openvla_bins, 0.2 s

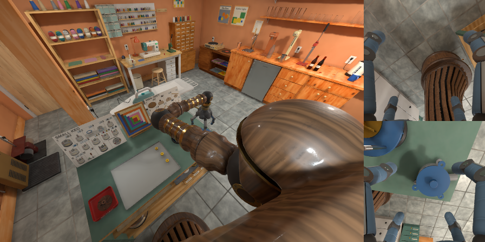R 178 25 1064, 0 70 72, 100 -5 6, 150, tips 0 -85 179, 84 0 179, 0 85 179, -85 0 179. L -465 929 386, -1 70 72, -76 -47 45, 195, tips 0 110 179, 110 0 179, 0 -110 179, -110 0 179. Base. Head -36 46. Camera 1791, 0 -70 -72

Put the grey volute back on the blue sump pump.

138 141 141 127 126 126 196 128 128 128 128 128 128 128 128 128 128 128 128 128 128 128 128 128 128 255 128 128 128 128 128 128 128 128 128 128 128 128 128 128 128 128 128
